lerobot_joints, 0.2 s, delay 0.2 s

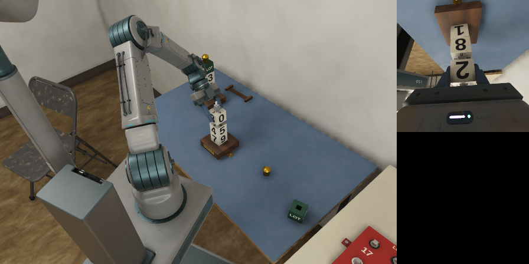R joints -40 45 -32 104 -10 61 133, 492 16 173, -26 -57 -78, 91 -42 0, 49. Torso joints 573. Base. Camera -317 -431 985, 60 40 -69, 47 -88 -10
{"j1.pos": -39.8, "j2.pos": 45.1, "j3.pos": -31.7, "j4.pos": 103.6, "j5.pos": -10.2, "j6.pos": 61.0, "j7.pos": 133.1, "grip.pos": 45, "t1.pos": 572.7, "forward.pos": 0.0, "left.pos": 0.0, "turn_left.pos": 0.0}

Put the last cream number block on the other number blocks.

{"j1.pos": -39.4, "j2.pos": 46.8, "j3.pos": -31.1, "j4.pos": 103.8, "j5.pos": -9.4, "j6.pos": 58.8, "j7.pos": 133.6, "grip.pos": 66, "t1.pos": 572.7, "forward.pos": -0.1, "left.pos": 0.0, "turn_left.pos": 0.0}
